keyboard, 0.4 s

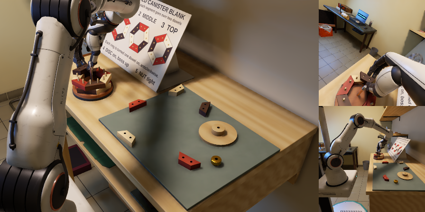R -261 579 1086, -14 98 -13, -79 -3 62, 21, tips 22 45 176, 33 88 178, 9 88 177, -14 61 80, -31 59 72. Base. Camera 661, 1 57 82, 100 -2 0

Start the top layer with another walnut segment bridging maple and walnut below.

> r11 z5 thumb -1 -12 2 index 1 7 1 middle 0 7 2
